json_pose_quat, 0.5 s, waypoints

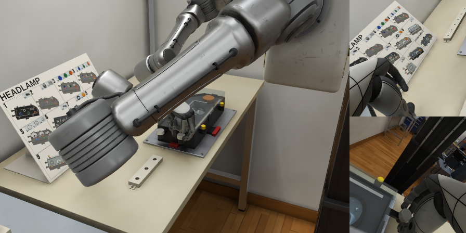R 396 -40 81, 0 1 -100, -99 12 0, 25, tips 15 27 135, 26 68 136, 7 69 135, -11 44 71. L 534 181 143, 0 0 -100, -88 48 0, 13, tips 16 -30 122, 18 -72 123, 7 -47 80, -11 -44 71. Base. Camera -32 906 694, 38 -80 -47, -90 -43 -1
{"right": {"position": [0.396, -0.040, 0.081], "rotation": [0.005, -0.664, 0.747, 0.004], "gripper": 0.025, "thumb": [0.015, 0.027, 0.135], "index": [0.026, 0.068, 0.136], "middle": [0.007, 0.069, 0.135], "ring": [-0.011, 0.044, 0.071]}, "left": {"position": [0.534, 0.181, 0.143], "rotation": [0.002, -0.510, 0.860, -0.001], "gripper": 0.013, "thumb": [0.016, -0.030, 0.122], "index": [0.018, -0.072, 0.123], "middle": [0.007, -0.047, 0.080], "ring": [-0.011, -0.044, 0.071]}, "base": [0.000, 0.000, 0.000]}

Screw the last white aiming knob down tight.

{"right": {"position": [0.397, -0.040, 0.082], "rotation": [0.000, -0.707, 0.707, 0.000], "gripper": 0.003, "thumb": [0.016, 0.042, 0.132], "index": [0.025, 0.063, 0.134], "middle": [0.007, 0.064, 0.133], "ring": [-0.011, 0.044, 0.065]}, "left": {"middle": [0.007, -0.047, 0.079]}}
